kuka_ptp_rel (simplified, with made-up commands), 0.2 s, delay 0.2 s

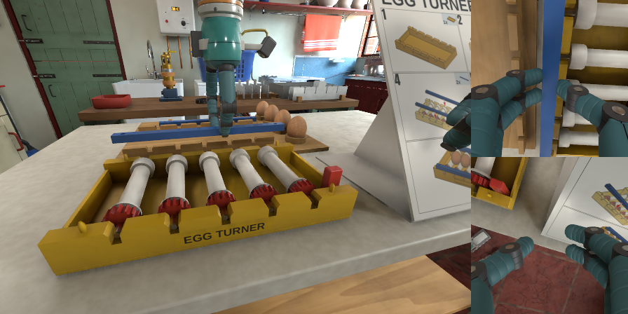R joints 102 70 -70 135 -103 74 -58, 428 -99 123, 32 23 -92, 83 -54 16, 32, tips 0 -25 145, 12 24 147, -12 24 146. L joints 112 66 -89 109 -82 77 -79, 478 175 81, 1 1 -100, -81 -59 -1, 10, tips 0 14 145, 12 -13 146, -12 -13 146. Torso joints 425. Base. Head 22 25. Camera 187 35 171, 84 34 -42, 38 -93 0

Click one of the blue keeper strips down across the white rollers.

R: GRIP(32.0)
L: PTP_REL {A1 -0.61, A2 -0.44, A3 -0.23, A4 0.43, A5 -0.82, A6 -0.55, A7 0.85}
L: GRIP(0.5)
